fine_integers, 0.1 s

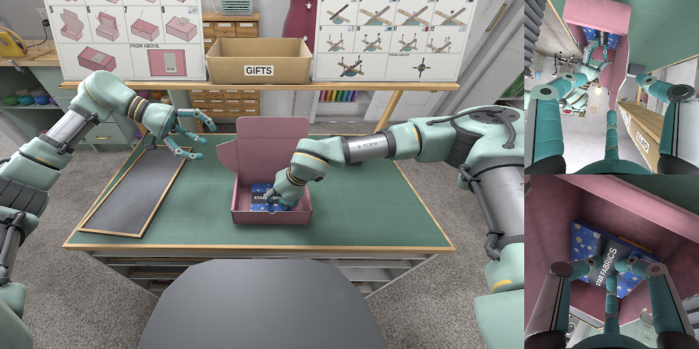R 481 -51 43, 24 24 -94, -96 20 -20, 24, tips 0 -23 146, 12 7 142, -19 11 146. L 542 161 222, -1 -83 -56, 75 36 -55, 78, tips 0 48 147, 41 -24 147, -39 -23 146. Base. Head 0 46. Camera 104 1 545, 69 0 -72, 0 -100 0
48101,-5112,4290,-17976,21387,415,2369,0,-2264,14629,1250,737,14196,-1937,1123,14645,54222,16121,22221,10307,22542,-12127,7792,0,4768,14684,4135,-2380,14666,-3948,-2260,14649,0,0,0,8,8030

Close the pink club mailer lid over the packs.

48161,-5070,3401,-17982,21407,444,3125,0,-2284,14634,2215,1245,14806,-1938,1101,14645,55461,16420,23012,10368,21348,-13269,6976,0,4282,14684,3736,-2132,14666,-3548,-2058,14649,-1,2,1,18,8029
